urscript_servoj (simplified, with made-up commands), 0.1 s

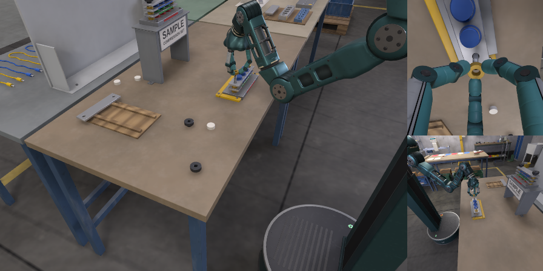R joints 19 39 105 -16 -106 -166, 531 -190 915, 0 0 -100, -73 69 0, 19, tips 0 -16 152, 16 9 152, -16 9 152. Torso joints 563. Base. Camera 177 763 1442, 35 -67 -65, -89 -45 -2
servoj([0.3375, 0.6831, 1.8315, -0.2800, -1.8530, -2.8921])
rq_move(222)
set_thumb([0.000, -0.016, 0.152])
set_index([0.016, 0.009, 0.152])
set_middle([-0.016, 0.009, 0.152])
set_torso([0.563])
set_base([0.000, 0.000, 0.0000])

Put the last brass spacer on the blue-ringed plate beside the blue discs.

servoj([0.3357, 0.6564, 1.8270, -0.2784, -1.8220, -2.8819])
rq_move(248)
set_thumb([0.000, -0.011, 0.150])
set_index([0.011, 0.005, 0.149])
set_middle([-0.010, 0.004, 0.149])
set_base([0.000, 0.000, -0.0002])
